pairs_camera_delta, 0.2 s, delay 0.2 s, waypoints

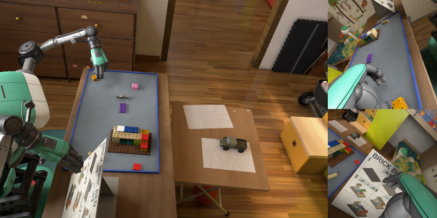R -329 171 893, -12 70 71, 99 6 10, 96, tips 15 -12 123, 21 106 124, 4 106 125, -13 107 122, -28 104 102. L -358 -190 1501, -12 70 71, -46 -67 59, 43, tips 15 -17 124, 24 -76 125, 6 -76 125, -10 -40 66, -21 -39 60. Base. Camera 1821, 11 -70 -71

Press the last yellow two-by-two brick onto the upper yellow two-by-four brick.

R: position x=+1 y=-1 z=+0 | L: position x=-20 y=-9 z=+28 rotation rx=+0.2 ry=-1.1 rz=-1.0 thumb thumb_x=+0 thumb_y=+0 thumb_z=+0 index index_x=+0 index_y=+0 index_z=+0 middle middle_x=+0 middle_y=+0 middle_z=+0 ring ring_x=+0 ring_y=+0 ring_z=+0 little little_x=+0 little_y=+0 little_z=-1 | base forward=+0 left=+0 turn_left=+0.0
